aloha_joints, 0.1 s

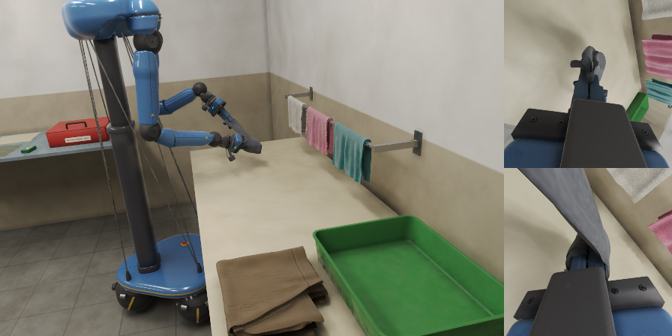R joints -21 -14 91 -22 -10 -26, 507 -65 116, 88 27 -38, 47 -54 69, 7. L joints -27 -17 132 -1 -73 70, 420 44 243, 59 -29 -75, 47 -62 62, 7. Torso joints 787. Base. Camera 159 -1850 702, 17 92 -36, 97 -21 -7
[-0.473, -0.301, 2.296, -0.011, -1.270, 1.227, 0.07, -0.370, -0.250, 1.591, -0.379, -0.176, -0.451, 0.07, 0.787, 0.000, 0.000, 0.000]

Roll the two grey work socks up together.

[-0.461, -0.301, 2.284, 0.010, -1.254, 1.210, 0.00, -0.363, -0.252, 1.597, -0.278, -0.180, -0.408, 0.02, 0.787, 0.000, 0.000, 0.000]
